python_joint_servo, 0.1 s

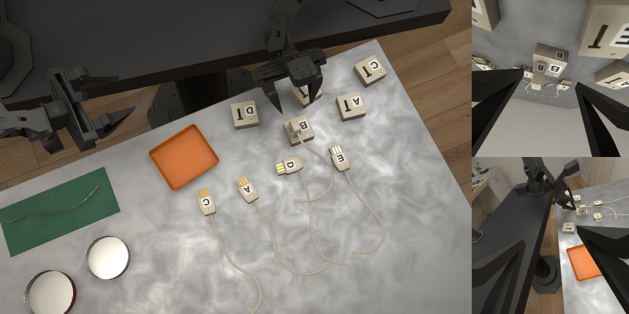R joints 26 1 111 67 73 74, 317 -147 257, -25 85 -46, 96 29 1, 66. L joints 63 12 122 -55 46 111, 337 185 73, 62 8 -78, -14 99 0, 66. Camera 705 -3 1096, -27 4 -96, 22 98 -2
right.servo_j([0.450, 0.010, 1.931, 1.168, 1.266, 1.292])
right.gripper.move(0.066)
left.servo_j([1.107, 0.212, 2.127, -0.953, 0.810, 1.930])
left.gripper.move(0.066)

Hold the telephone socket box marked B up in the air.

left.servo_j([1.106, 0.221, 2.125, -0.961, 0.804, 1.938])
